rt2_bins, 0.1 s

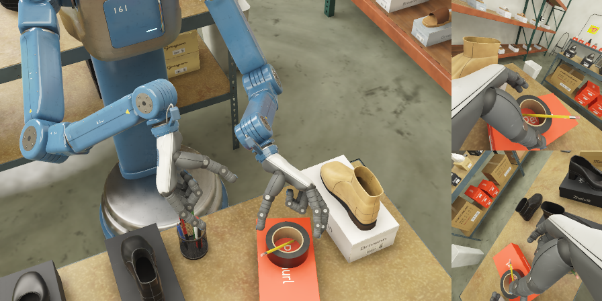R 908 -31 333, 51 64 -58, 37 -77 -53, 75, tips 21 1 177, 21 132 178, 9 62 105, -14 57 94, -31 55 84. L 948 155 164, 67 -44 -60, -54 -84 0, 127, tips 22 8 176, 34 -140 178, 9 -141 178, -14 -59 83, -31 -57 75. Camera 1715 -282 1417, -64 23 -73, 38 92 -5

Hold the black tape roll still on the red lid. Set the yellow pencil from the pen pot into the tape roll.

0 122 124 130 122 123 133 89 128 125 128 128 131 128 128 128 128 128 128 128 128 128 128 119 136 140 128 128 128 1 128 130 128 128 128 128 128 127 128 128 127 129 128 128 128
